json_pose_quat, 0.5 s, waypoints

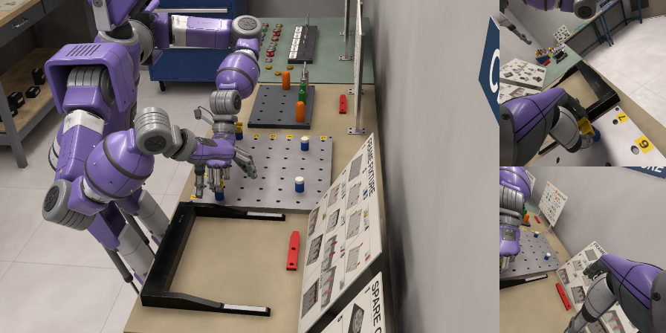R 388 -383 243, 14 10 -98, 81 56 17, 96, tips 15 -12 123, 21 106 124, 4 106 125, -13 107 122. L 309 -128 52, 0 0 -100, 1 100 0, 27, tips 16 -26 124, 24 -69 125, 6 -68 125, -10 -43 56. Base. Camera 626 -1335 924, -15 82 -55, 99 15 -6
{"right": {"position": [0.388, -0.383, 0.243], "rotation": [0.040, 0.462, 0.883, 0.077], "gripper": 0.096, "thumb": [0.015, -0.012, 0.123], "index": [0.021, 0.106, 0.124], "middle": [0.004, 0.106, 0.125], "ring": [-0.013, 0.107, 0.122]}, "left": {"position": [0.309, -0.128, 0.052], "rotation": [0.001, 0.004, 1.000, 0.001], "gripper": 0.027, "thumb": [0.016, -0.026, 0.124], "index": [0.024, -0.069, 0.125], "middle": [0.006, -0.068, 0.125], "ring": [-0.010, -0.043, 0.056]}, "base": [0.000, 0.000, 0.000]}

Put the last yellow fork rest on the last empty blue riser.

{"left": {"position": [0.309, -0.128, 0.047], "gripper": 0.034, "thumb": [0.016, -0.022, 0.125], "index": [0.024, -0.072, 0.125], "middle": [0.006, -0.072, 0.126], "ring": [-0.010, -0.042, 0.056]}}
